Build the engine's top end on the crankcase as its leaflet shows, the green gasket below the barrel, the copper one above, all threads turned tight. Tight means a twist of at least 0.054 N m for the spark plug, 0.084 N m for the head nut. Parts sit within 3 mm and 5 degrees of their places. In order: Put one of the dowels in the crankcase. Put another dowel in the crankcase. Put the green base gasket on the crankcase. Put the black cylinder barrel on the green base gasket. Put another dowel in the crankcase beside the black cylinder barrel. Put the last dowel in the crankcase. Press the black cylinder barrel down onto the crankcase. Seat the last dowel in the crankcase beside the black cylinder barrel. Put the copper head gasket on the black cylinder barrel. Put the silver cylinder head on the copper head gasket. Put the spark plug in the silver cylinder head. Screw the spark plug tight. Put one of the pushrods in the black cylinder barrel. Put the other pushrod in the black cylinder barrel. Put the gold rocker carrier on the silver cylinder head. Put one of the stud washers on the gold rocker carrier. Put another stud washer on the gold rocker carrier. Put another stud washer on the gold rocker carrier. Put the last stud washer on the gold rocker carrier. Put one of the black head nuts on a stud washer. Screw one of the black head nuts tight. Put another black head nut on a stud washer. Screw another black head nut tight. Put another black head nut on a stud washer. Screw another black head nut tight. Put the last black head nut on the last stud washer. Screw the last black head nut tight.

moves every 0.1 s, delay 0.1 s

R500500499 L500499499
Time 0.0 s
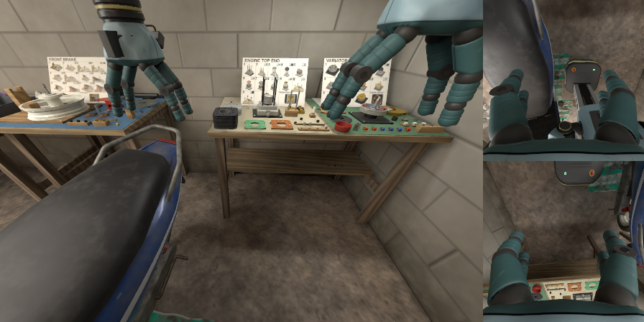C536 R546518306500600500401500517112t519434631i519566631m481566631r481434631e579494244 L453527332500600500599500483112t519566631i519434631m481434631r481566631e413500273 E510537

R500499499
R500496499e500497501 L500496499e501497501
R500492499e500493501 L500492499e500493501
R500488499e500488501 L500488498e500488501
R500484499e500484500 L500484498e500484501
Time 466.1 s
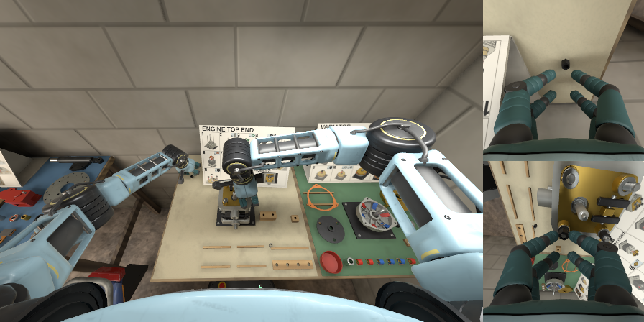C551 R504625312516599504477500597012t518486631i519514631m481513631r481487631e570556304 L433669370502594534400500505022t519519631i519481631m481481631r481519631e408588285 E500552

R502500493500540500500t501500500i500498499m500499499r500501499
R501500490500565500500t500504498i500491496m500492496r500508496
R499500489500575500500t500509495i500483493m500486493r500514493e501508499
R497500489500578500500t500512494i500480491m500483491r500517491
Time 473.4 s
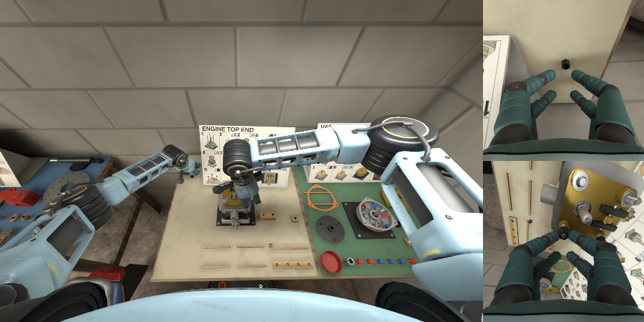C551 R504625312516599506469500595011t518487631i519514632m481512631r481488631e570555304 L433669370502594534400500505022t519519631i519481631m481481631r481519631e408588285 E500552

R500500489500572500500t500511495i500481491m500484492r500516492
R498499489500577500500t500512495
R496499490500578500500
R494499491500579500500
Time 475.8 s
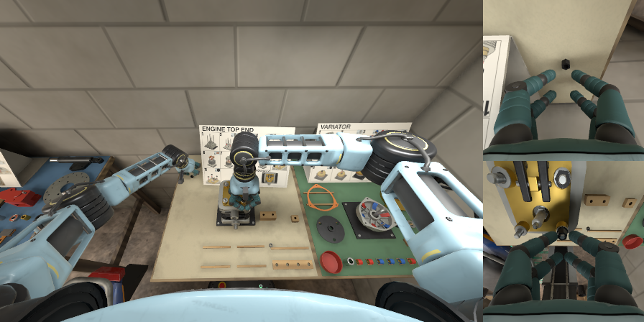C551 R501625307503598483599500514015t518484631i519515631m481509628r481491628e574562302 L433669370502594534400500505022t519519631i519481631m481481631r481519631e408588285 E500552

R509499505500426500500
R508499506500426500500t500501501m500503501r500497501
R505499508500427500500t501502502i500496501m500501503r500499503
R503500508500427500500t501502501e496488502
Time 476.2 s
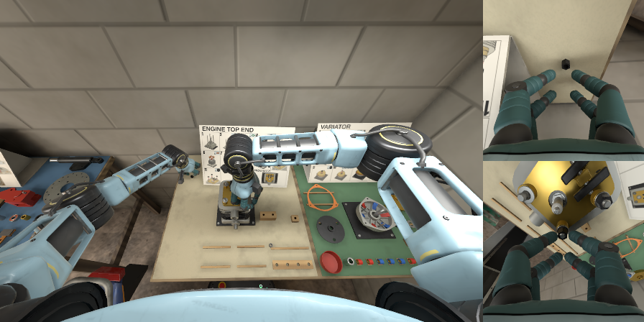C551 R504625309514599491556500583015t518484630i519515631m481509628r481491628e571560303 L433669370502594534400500505022t519519631i519481631m481481631r481519631e408588285 E500552

R502500509500430500500t501504500i500496500e496486502
R501500506500449500500t500502499i500498499m500501500r500499500e499490501
Rt500506498i500490496m500494497r500507497
Rt500509496i500483492m500487493r500514493
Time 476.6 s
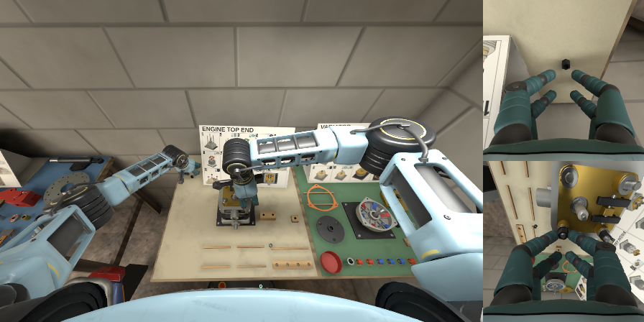C551 R505626312517599503482500598011t519486631i519514632m481510631r481490631e570556304 L433670370502594534400500505022t519519631i519481631m481481631r481519631e408588285 E500552

Rt500512495i500479490m500483491r500517491
Rm500486493
Rr500513493
R501499497500512500500
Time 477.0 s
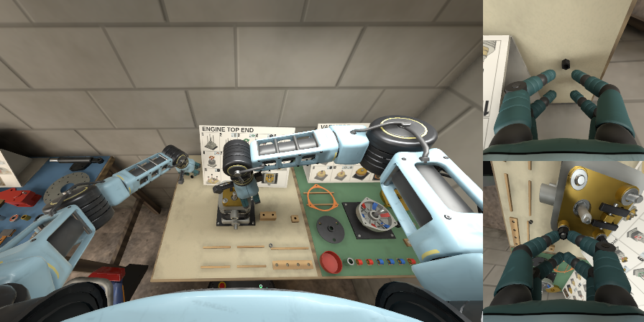C551 R504626312517599504473500596008t519488630i519512631m481506628r481495628e570556304 L433670370502594534400500505022t519519631i519481631m481481631r481519631e408588285 E500552

R501499493500535500500
R501499491500555500500
R499499489500567500500
R497499489500572500500
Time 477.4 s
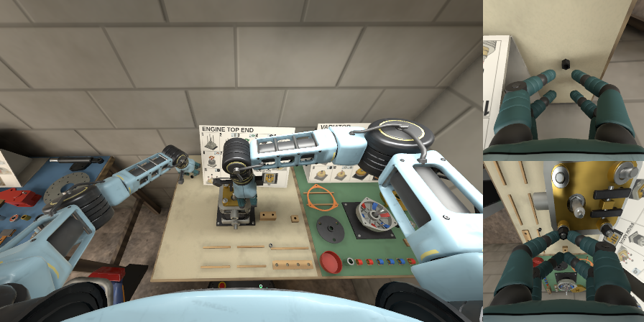C551 R505626310517598498513500599008t519488630i519512631m481506629r481495628e570557304 L433670370502594534400500505022t519519631i519481631m481481631r481519631e408588285 E500552

R495499490500573500500
R494499492500574500500
R493499494500574500500
R492499496500574500500
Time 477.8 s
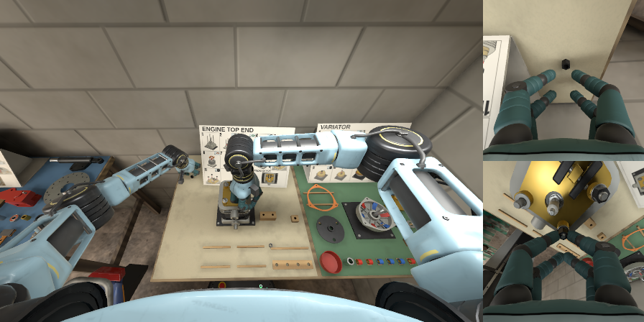C551 R503626307510598486582500557008t519488630i519512631m481506629r481495628e572561303 L433670370502594534400500505022t519519631i519481631m481481631r481519631e408588285 E500552

R491499498500574500500
R491499500500573500500
R492499502500573500500
R493499504500574500500
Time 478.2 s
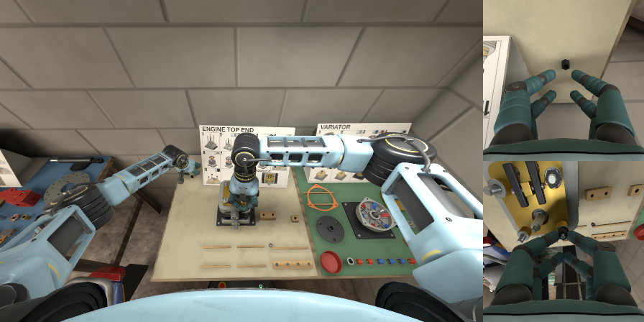C551 R499626307496598483597500478008t519488630i519511631m481506629r481495628e575564302 L433670370502594534400500505022t519519631i519481631m481481631r481519631e408588285 E500552

R494499506500574500500
R495499508500574500500e509501497
R498499509500574500500e508501497
R500499506501548500500t500506498i500490496m500493497r500507497
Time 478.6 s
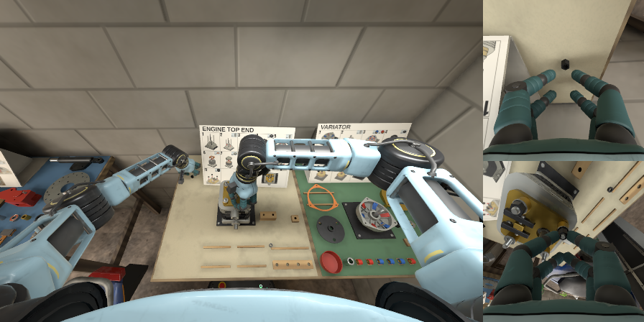C551 R496626309485598491548499412008t519488630i519511631m481506629r481495628e579565300 L434669370502594534400500505022t519519631i519481631m481481631r481519631e408588285 E500552

R502499500501502500500t501500500i500501500m500499500r500499500
R505499494501459500500t500498500i500502500m500502500r500498500
R507499491500434500500t500496500i500504500m500504500r500496500
R508500491500424500500
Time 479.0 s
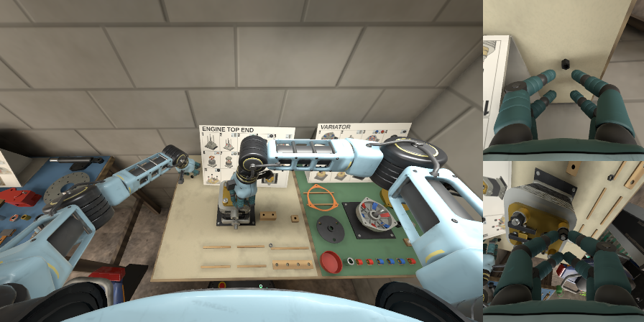C551 R496626309485599492547500412012t519486631i519514631m481507629r481493629e580565300 L433669370502594534400500505022t519519631i519481631m481481631r481519631e408588285 E500552

R509500492500422500500
R510499494500422500500
R510499496500422500500
R511499499500421500500t500501500m500503501r500496501
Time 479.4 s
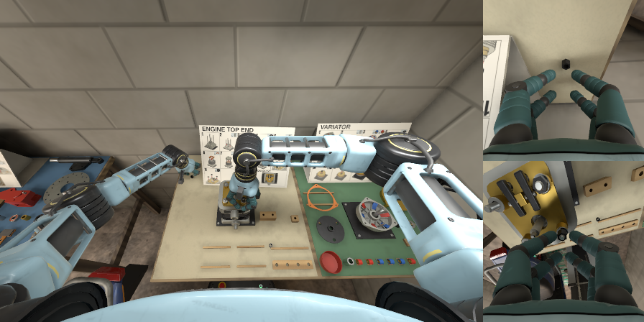C551 R499626307497599483598500480017t519483631i519516631m481510629r481490629e576563301 L433669370502594534400500505022t519519631i519481631m481481631r481519631e408588285 E500552

R511499501500421500500i500501500m500505501r500495501
R511499504500421500500t500500501m500505502r500494502
R509500505500422500500t500499500m500504501
R507500507500422500500t500499500
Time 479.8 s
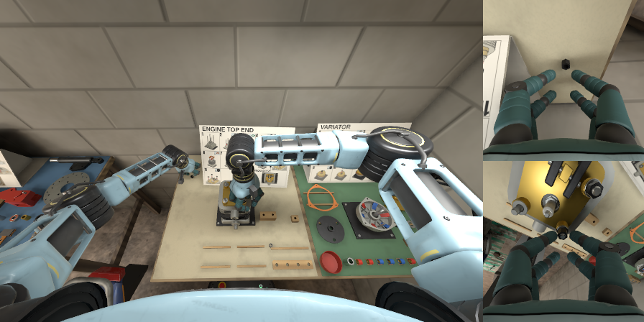C551 R503626308511599487577500564017t519484631i519517631m481514630r481486630e572561303 L433670370502594534400500505022t519519631i519481631m481481631r481519631e408588285 E500552

R505499509500422500500m500502501
R503499509500422500500t500505500i500495500m500496501r500504500
R501499510500422500500
Ri500495500m500495500r500505500
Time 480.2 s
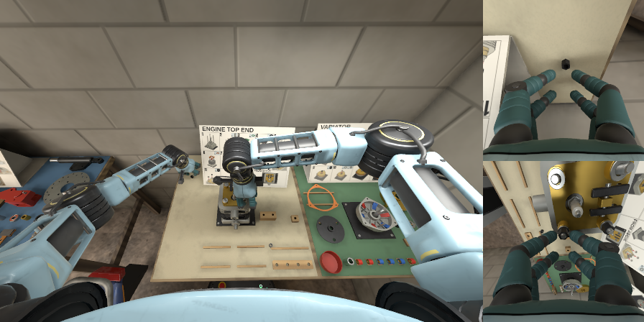C551 R504626311517599500498500600014t519485631i519515631m481515631r481486631e570558303 L433669370502594534400500505022t519519631i519481631m481481631r481519631e408588285 E500552

R501499500500495499500t500501500i500498500m500498500r500501500
R502500493500540500500t500505498i500492497m500493497r500506498
R501500490500566500500t500509496i500485493m500486493r500513494
R499500489500575500500t500512494i500480490m500482491r500517491
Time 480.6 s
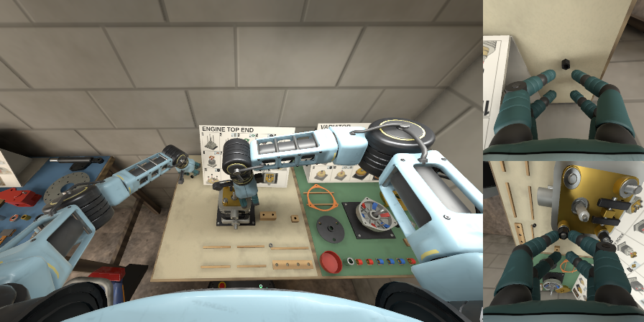C551 R505626311517599501494500600010t519487631i519513631m481509630r481490630e570557304 L433669370502594534400500505022t519519631i519481631m481481631r481519631e408588285 E500552

R497500489500577500500m500487493r500513493e505509498
R495499490500578500500t500513495i500481491m500487494r500513494e506506498
R493499492500579500500e509507497
R492499494500579500500
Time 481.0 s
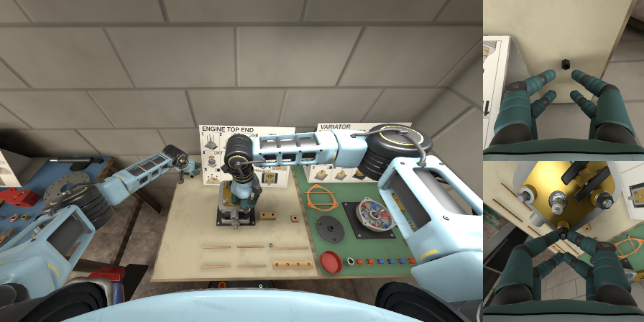C551 R503626308511599488573500568008t518488630i519512631m481505628r481494628e571560303 L433669370502594534400500505022t519519631i519481631m481481631r481519631e408588285 E500552

R491499496500579500500
R491499499500578500500
R491499501500578500500
R492499504500579500500
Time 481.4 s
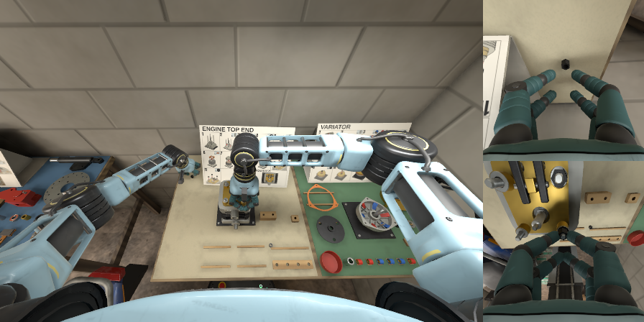C551 R499626307498599483599500486008t518488631i519512631m481505629r481494629e575563302 L433669370502594534400500505022t519519631i519481631m481481631r481519631e408588285 E500552

R493500506500579500500
R495500507500579500500
R497499509500578501500
Rt500506497i500491496m500493497r500507497
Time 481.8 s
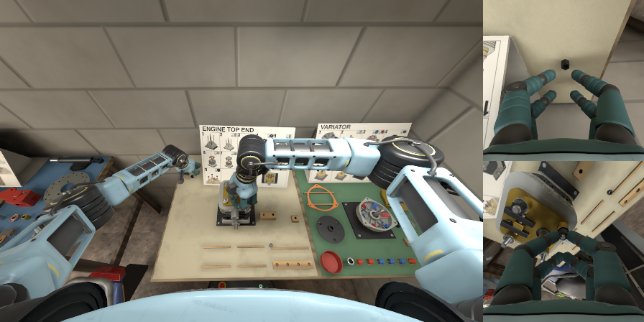C551 R496626309486599491551500414008t518488631i519512631m481505629r481494629e579565300 L434669370502594534400500505022t519519631i519481631m481481631r481519631e408588285 E500552

R502499500500507501500t500499500i500499500m500500499r500499500
R504499494500464500500t500498500i500502500m500502500r500498500
R506499492501439500500t500496500i500504500m500504500r500496500
R507500491501429500500t500497500m500504500
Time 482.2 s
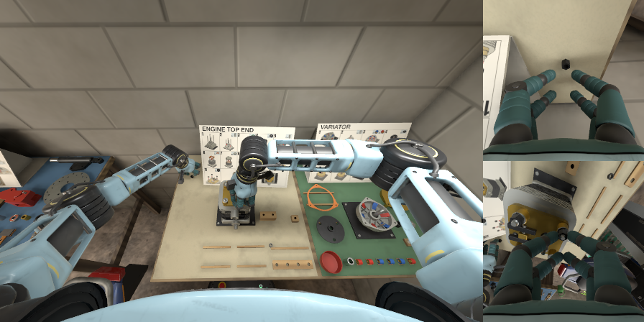C551 R496626309485599492545500410012t518486631i519513631m481507629r481492629e580565299 L433669370502594534400500505022t519519631i519481631m481481631r481519631e408588285 E500552

R508500492500427500500m500503500r500497500
R509500494500427500500i500501500
R510499496500426500500
R511499498500426500500m500503501r500497501
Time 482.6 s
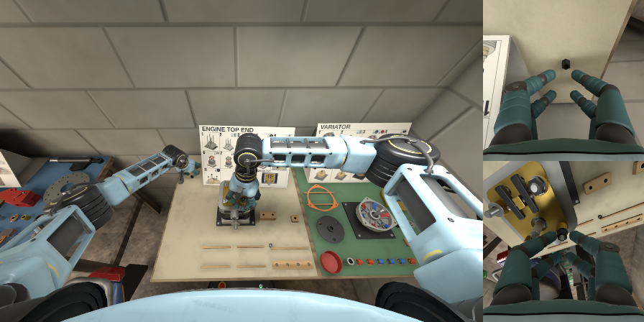C551 R499626307495599484596500472017t518483631i519516631m481510629r481489629e577564301 L433669370502594534400500505022t519519631i519481631m481481631r481519631e408588285 E500552

R511499500500426500500m500505501r500496501
R510499502500427500500i500501500r500495501
R509499504500427500500m500504501
R508500506500426500500
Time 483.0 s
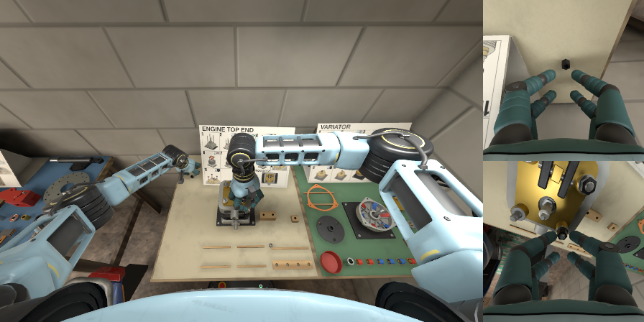C551 R503626307509599485585500553017t518483631i519516631m481514630r481485630e573562302 L433669370502594534400500505022t519519631i519481631m481481631r481519631e408588285 E500552

R506500507500426500500m500502501
R504499508500426500500t501505500i500495500m500497501r500503501
R502499508501427500500
R501499507501439500500t500505500m500496500
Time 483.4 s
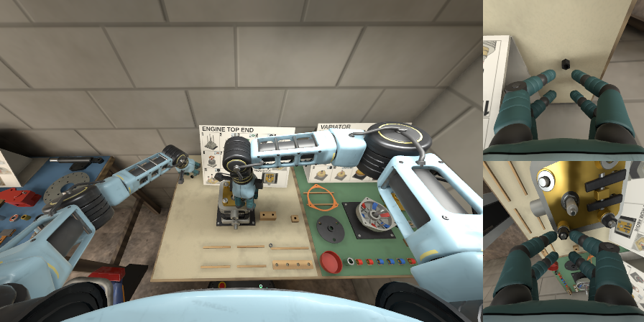C551 R504626310517599497517500599014t518485631i519515631m481515631r481485631e570559303 L433669370502594534400500505022t519519631i519481631m481481631r481519631e408588285 E500552

R501500504500461499500t500500499i500501500m500496500r500505500
Rt500504498i500493497m500494497r500506497
R501500500500494500500t500508496i500485493m500488494r500512494
Rt500513495i500480491m500483491r500516491
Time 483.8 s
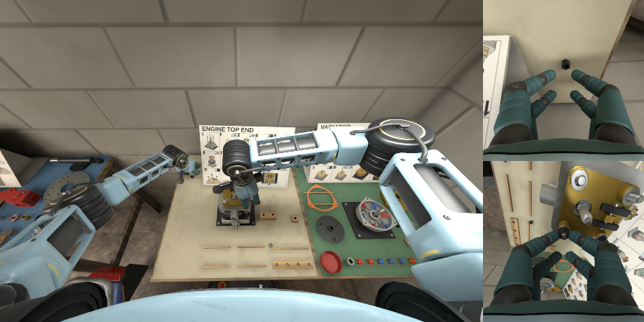C551 R504626312517598505473500596010t519488630i519514631m481510630r481490630e570556304 L433669370502594534400500505022t519519631i519481631m481481631r481519631e408588285 E500552

R501499499r500513493
R501499498500504500500m500489495r500511495
R501499496500524500500
R501499493500546500500e499503500
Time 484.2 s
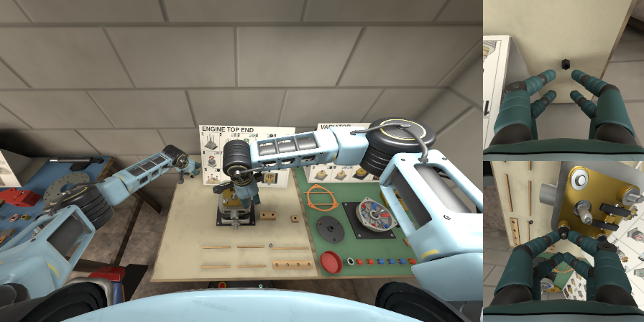C551 R504626312517598504475500597008t519489630i519513630m481505628r481494628e570556304 L433669370502594534400500505022t519519631i519481631m481481631r481519631e408588285 E500552

R500499490500563500500
R498499490500570500500
R497499490500573500500
R495499491500574500500
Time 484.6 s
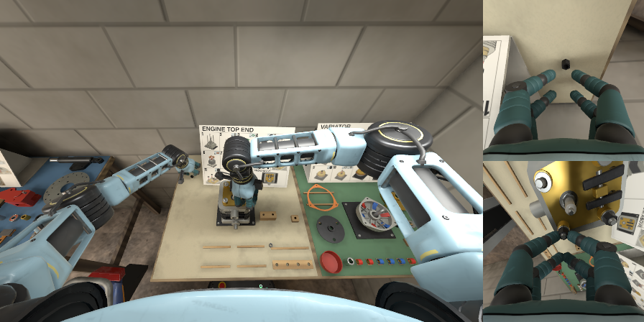C551 R504626309516598493542500591008t518489630i519512630m481505628r481494628e570558304 L433669370502594534400500505022t519519631i519481631m481481631r481519631e408588285 E500552

R493499493500574500500
R492499495500574500500
R492499497500574500500
R492499499500574500500
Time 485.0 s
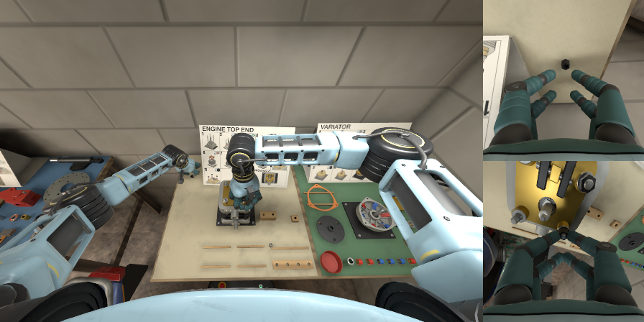C551 R501626307505598483596500529008t518488630i519512630m481505628r481494628e573561303 L433669370502594534400500505022t519519631i519481631m481481631r481519631e408588285 E500552

R492499501500574500500
R493499503500574500500
R494499505500573500500
R495499506501573500500
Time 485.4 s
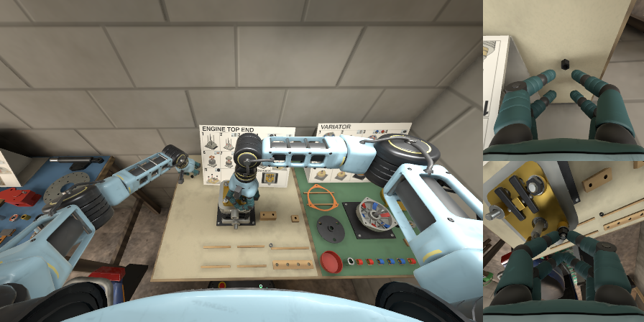C551 R498626307492598485586499448008t518488631i519512630m481505628r481494628e577564301 L434669370502594534400500505022t519519631i519481631m481481631r481519631e408588285 E500552

R497499508501574500500
R499499507500566501500t500509496i500487495m500492496r500508496
R501499502500526501500t500503499i500496499m500497499r500503499
R503499496500479500500t500499500i500501500m500501500r500499500
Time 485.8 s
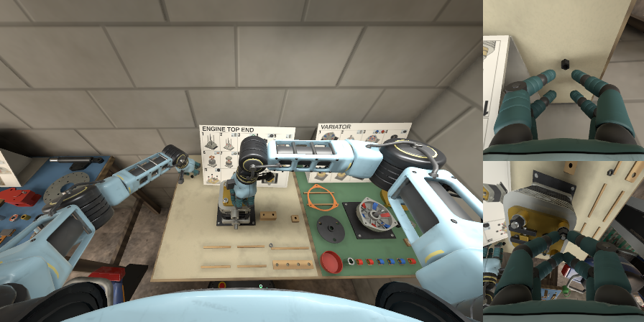C551 R496626310483599496524500403008t518488631i519512631m481505628r481494628e580566299 L434669370502594534400500505022t519519631i519481631m481481631r481519631e408588285 E500552

R506500492501444500500t500497500i500503500m500503500r500497500
R508500491501428500500t500497500i500503500m500503500r500497500
R509500491500423500500
R509499493500422500500
